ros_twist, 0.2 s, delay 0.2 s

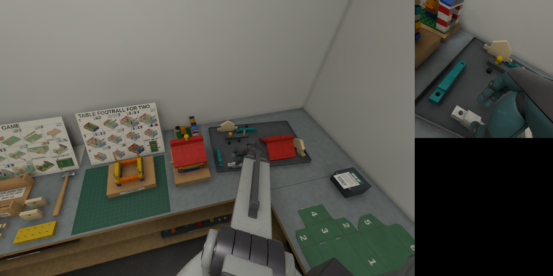R 452 -380 66, 9 15 -98, 84 -54 0, 32, tips 15 24 122, 23 71 123, 6 71 123, -9 31 78, -18 32 70. Base. Head -36 46. Camera 18 123 912, 56 -40 -72, -58 -81 0

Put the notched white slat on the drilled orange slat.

twist: {linear: {x: 0.000, y: -0.003, z: -0.050}, angular: {x: 0.00, y: 0.00, z: 0.05}}
gripper: {position: 0.032}
thumb: {thumb_x: 0.000, thumb_y: 0.000, thumb_z: 0.000}
index: {index_x: 0.000, index_y: 0.000, index_z: 0.000}
middle: {middle_x: 0.000, middle_y: 0.000, middle_z: 0.000}
ring: {ring_x: 0.000, ring_y: 0.000, ring_z: 0.000}
little: {little_x: 0.000, little_y: 0.000, little_z: 0.000}
cmd_vel: {linear: {x: 0.000, y: 0.000}, angular: {z: 0.00}}
head: {pan: 0.00, tilt: 0.00}
